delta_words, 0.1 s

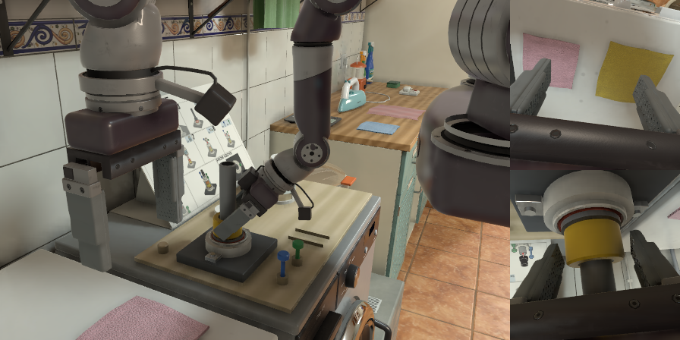R -50 402 788, -70 71 6, -9 0 -100, 76. L -112 208 387, 0 100 0, -46 0 -89, 94. Base. Camera 1339, 1 35 94, 100 -2 0

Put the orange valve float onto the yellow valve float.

R right 13 up 1 near 1 L right 0 tipaway 0 B500500500
